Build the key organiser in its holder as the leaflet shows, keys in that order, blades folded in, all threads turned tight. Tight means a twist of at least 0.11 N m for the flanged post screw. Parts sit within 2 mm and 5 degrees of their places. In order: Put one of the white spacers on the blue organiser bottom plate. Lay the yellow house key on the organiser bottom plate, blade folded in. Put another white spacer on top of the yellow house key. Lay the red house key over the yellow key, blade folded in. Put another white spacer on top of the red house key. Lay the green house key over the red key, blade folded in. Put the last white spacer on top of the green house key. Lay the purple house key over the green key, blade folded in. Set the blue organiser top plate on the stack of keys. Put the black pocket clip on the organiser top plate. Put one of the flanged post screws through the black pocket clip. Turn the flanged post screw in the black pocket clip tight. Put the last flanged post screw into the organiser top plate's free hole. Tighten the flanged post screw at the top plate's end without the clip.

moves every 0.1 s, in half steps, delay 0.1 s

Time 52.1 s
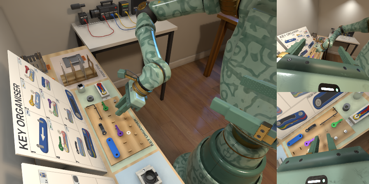C543 R487630357438578492487499599026e513565432 L545555308433507574574513566110e631602250

R539516429498484500500
R528516448500488500500
R518514469500492500500
R507510485
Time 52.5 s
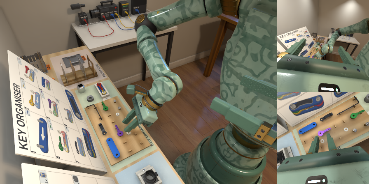C543 R494634343439578486476499597026e512572420 L545555308433507574574513566110e631601250

hold
R502500500
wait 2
R500506500500500500497
R500512500
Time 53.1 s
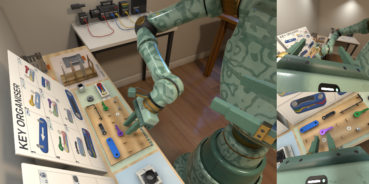C543 R495635342440578485475500597026e512574418 L545555308433507574574513566110e631602250

R502520502500500500497
R502522502
R502516500
R500510500
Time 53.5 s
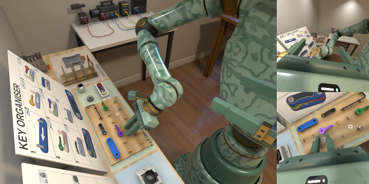C543 R495639342440578485475500597020e512575418 L545555308433507574574513566110e631602250

hold
hold
hold
R500502502500500500497
hold
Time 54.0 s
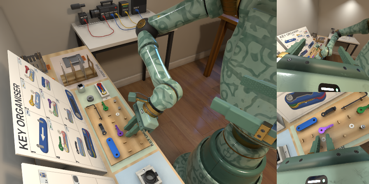C543 R495640342439578485475500597020e513576418 L545555308433507574574513566110e631601250

R500502502500500500497
hold
R500502502500500500497
hold
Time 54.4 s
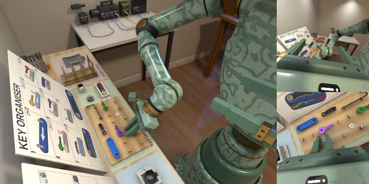C543 R495640342439578484475500597015e513576418 L545555308433507574574513566110e631602250

R500500502502500500497
R500496502
R500488502
R498478502
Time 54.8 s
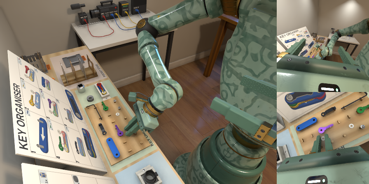C543 R495640342439578485475500597014e513576418 L545555308433507574574513566110e631602250

R493472513500504500500
R484468529500508500500e494472525
R474470550500512500500
R463474571500516500500
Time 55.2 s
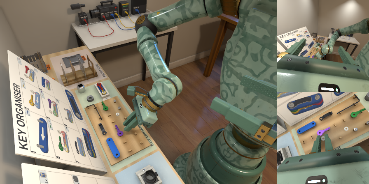C543 R493634345439578487478499598014e512572421 L545555308433507574574513566110e631601250

R456478584500520500500
R452480588500520500500
R452484588500520500500
R452486588500520500500
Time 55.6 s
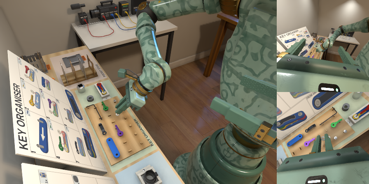C543 R484629362438578495491500600014e514564434 L545555308433507574574513566110e631601251

R453492590500522500500
R455498590500522500500
R455502592500522500500
R453504592500522500500
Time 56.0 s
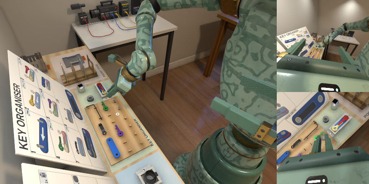C543 R473628382438578505508500600014e518557445 L545555308433507574574513566110e631601251

R456508586500520500500
R462510575500518500500
R470510558502514500500
R481512540502508500500
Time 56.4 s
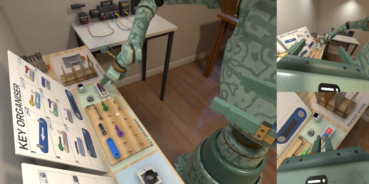C543 R464630400440578514523500597014e522553451 L545555308433507574574513566110e631601251

R490512521500504502500
R497510508
hold
hold
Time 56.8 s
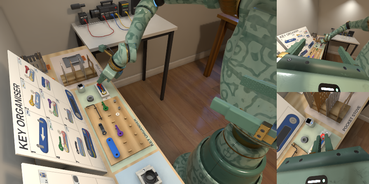C543 R461632406440578517527500596014e523553452 L545555308433507574574513566110e631601251

R502500498
hold
hold
R496500502
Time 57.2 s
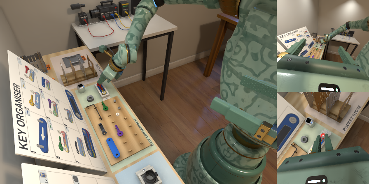C543 R461633406440578517527500596014e523553452 L545555308433507574574513566110e631601251

R494500502
R492500501
R490500501
R492502503
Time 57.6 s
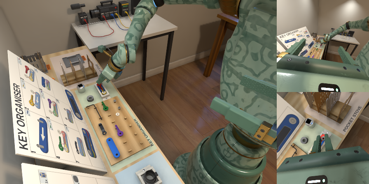C543 R460633406440578517527500596014e523553452 L545555308433507574574513566110e631601251

R496502502
hold
R500502500
hold
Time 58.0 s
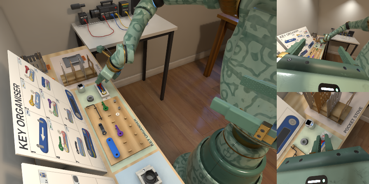C543 R458633406440578517527500596014e522553451 L545555308433507574574513566110e631601251

R500502500
R500504500
R502506500
R502506500
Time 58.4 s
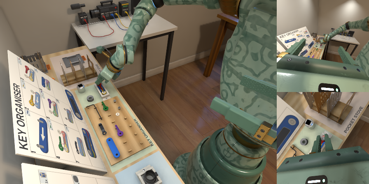C543 R458634406440578517527500596014e522554451 L545555308433507574574513566110e631601251

R500506500
R500506500
R502504500
hold
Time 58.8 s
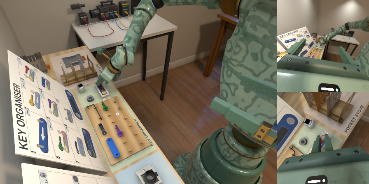C543 R458636406440578517527500596014e522554450 L545555308433507574574513566110e631601251

R500500500
hold
hold
R500498500500500500508
hold
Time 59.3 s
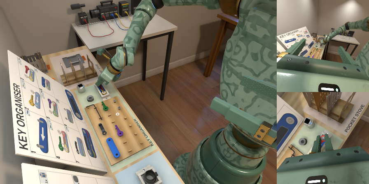C543 R458636406440578517527500596014e522555450 L545555308433507574574513566110e631601251

hold
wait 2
R502494500
R502488500
R503482492500504500500
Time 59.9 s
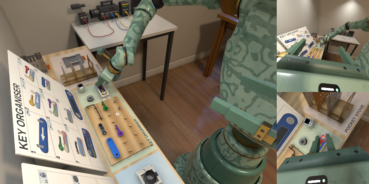C543 R458636406440578517527500596022e522554450 L545555308433507574574513566110e631601251

R506476479500508500500
R515474461500516500500e478502476
R524476440500524500512e469518456
R526484424502530502500e461534435
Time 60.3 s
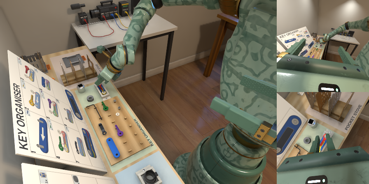C543 R460631402441578520533500594022e520554448 L545555309433507574574513566110e631601251

R532496415502534502500e457542415
R531506411502536502500
R532516415502534502500
R527522430500528502500
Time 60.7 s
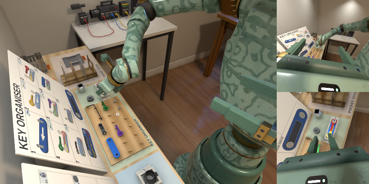C543 R466630384447577535555500584034e512563431 L545555308433507574574513566110e631602250

R520522448500520502500
R514518469500512500500
R507512487
hold
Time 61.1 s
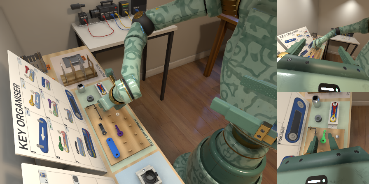C543 R471634372452576544567500574034e509569416 L545555308433507574574513566110e631602250

R500500500500500500500
hold
hold
R500504500
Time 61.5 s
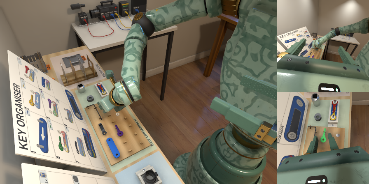C543 R471635372453576544568500574034e509570416 L545555308433507574574513566110e631602250

R498508500
R498512500
R498514500
R500512500
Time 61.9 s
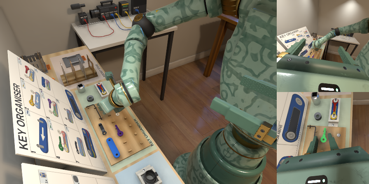C543 R470637372453576544568500574034e509571415 L545555308433507574574513566110e631602250

R500508500
hold
hold
R502498500500498500483
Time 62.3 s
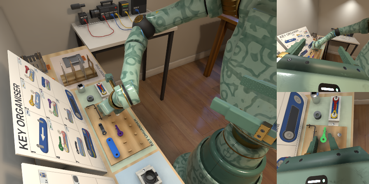C543 R470639372453576544568500574034e509571414 L545555308433507574574513566110e631602250

hold
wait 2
R500498500500500500494
R500496500
R500490502
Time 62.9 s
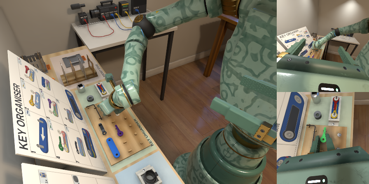C543 R470638372452576543567500574020e509571415 L545555308433507574574513566110e631602250

R501478508
R499468518
R501464538500502500500
R500464558
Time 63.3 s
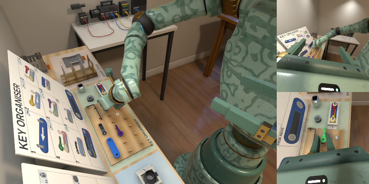C543 R470633374452577543567500574020e509569418 L545555308433507574574513566110e631602250

R499478572
R499496572
R498510556
R499516536
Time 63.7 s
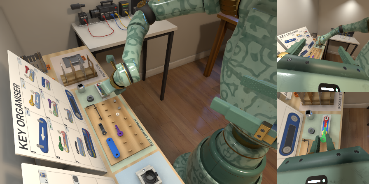C543 R470630389453577543568500574020e512564431 L545555309433507574574513566110e631602250

R499514518
R500510506
hold
hold
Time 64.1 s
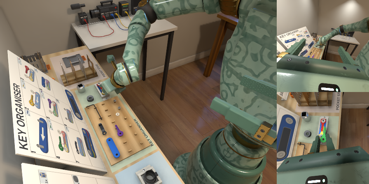C543 R470633392453577544568500574020e513564434 L545555308433507574574513566110e631602250

hold
R496500502500502500500
R490500503
R484500503
R482502505
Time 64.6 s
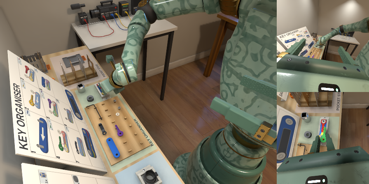C543 R468633393453577544568500573020e513564433 L545555308433507574574513566110e631602250

R486502505
R492502503500502502500
R496502500
R498502500500500500500
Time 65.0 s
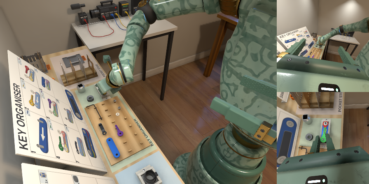C543 R466634394453576545569500572020e513564433 L545555308433507574574513566110e631602250

R500502500
hold
R502502500
R502504500
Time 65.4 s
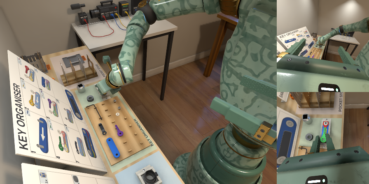C543 R465634394453576545569500573020e513564433 L545555308433507574574513566110e631602250

R500506500
R500508502
R500506502
R500504500
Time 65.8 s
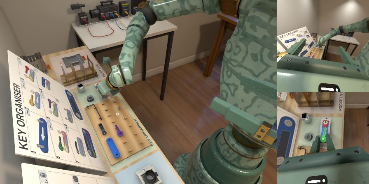C543 R465636394453576545569500572020e513565432 L545555308433507574574513566110e631602250

hold
hold
R502500500500500500510
R502500500500500500508
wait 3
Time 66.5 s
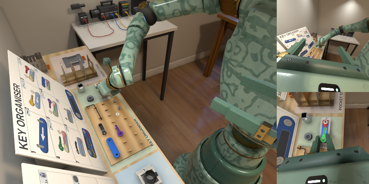C543 R466636394453576545569500573020e513565432 L545555308433507574574513566110e631602250

hold
hold
R500494500
R500490500
